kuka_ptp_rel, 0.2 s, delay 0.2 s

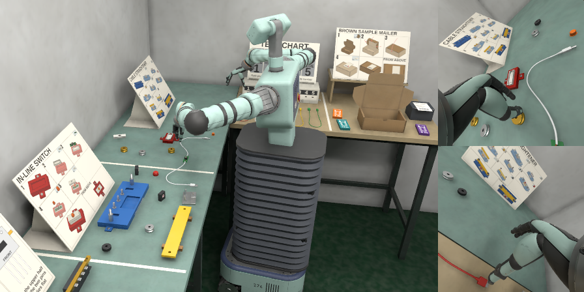R joints -52 76 53 131 93 -62 37, 311 -460 135, 0 0 -100, 100 0 0, 81, tips 13 -10 103, 18 89 104, 3 90 105. L joints 69 73 -75 125 72 -50 48, 438 153 66, 0 0 -100, -71 71 0, 9, tips 12 -24 105, 13 -55 106, 5 -37 62. Torso joints 251. Base. Camera -181 1831 970, 22 -86 -47, -97 -26 3

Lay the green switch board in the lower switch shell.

L: PTP_REL {A1 -0.51, A2 3.36, A3 -0.83, A4 -0.17, A5 10.73, A6 3.36, A7 -18.72}
L: GRIP(9.8)
